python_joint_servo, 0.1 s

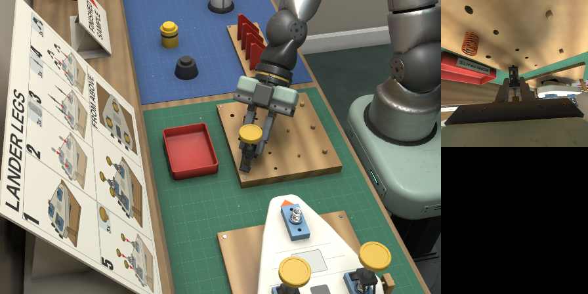R joints 82 34 94 141 -3 10 -49, 428 121 59, 41 58 -70, -82 57 0, 21. Torso joints 373. Camera 641 798 796, -15 -67 -72, -98 21 1
arm.servo_j([1.426, 0.601, 1.648, 2.460, -0.050, 0.174, -0.851])
arm.gripper.move(0.021)
torso.move(0.373)

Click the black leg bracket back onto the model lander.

arm.gripper.move(0.000)
